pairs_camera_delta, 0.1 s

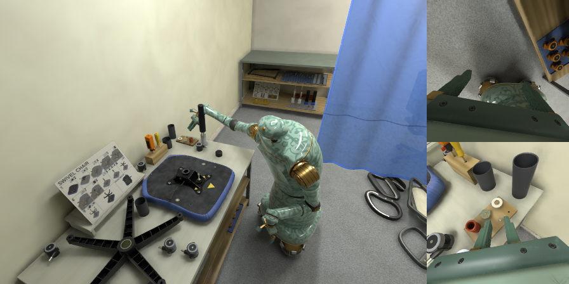R -199 -112 1958, -61 78 16, -44 -50 75, 26. L 334 572 1463, 0 73 68, -29 -65 70, 110. Base. Camera 1745, -5 -82 -57

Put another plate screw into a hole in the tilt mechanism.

R: position x=-11 y=+23 z=+10 rotation rx=+0.1 ry=-0.1 rz=+0.0 | L: position x=+0 y=+0 z=+0 | base forward=+0 left=+0 turn_left=+0.0
